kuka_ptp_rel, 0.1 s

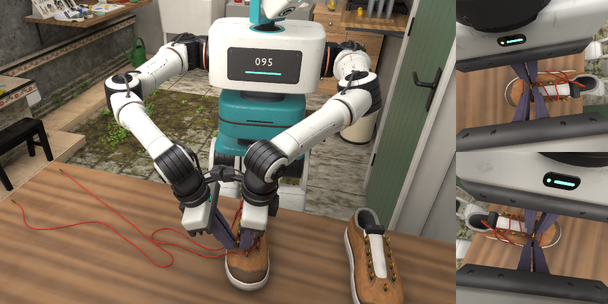R joints 87 20 -93 62 -66 77 -51, 540 -38 72, -16 40 -90, 99 2 -17, 5. L joints 96 0 -109 46 -60 84 133, 541 0 84, -18 -11 -98, -98 0 18, 10. Torso joints 318. Base. Camera 1118 31 695, -83 -11 -54, -14 99 1

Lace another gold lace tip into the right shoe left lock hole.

R: PTP_REL {A1 0.00, A2 -0.17, A3 0.01, A4 -0.18, A5 0.00, A6 0.02, A7 0.01}
R: GRIP(6.5)
L: PTP_REL {A1 -0.11, A2 -0.01, A3 -0.03, A4 -0.05, A5 -0.04, A6 -0.07, A7 -0.06}
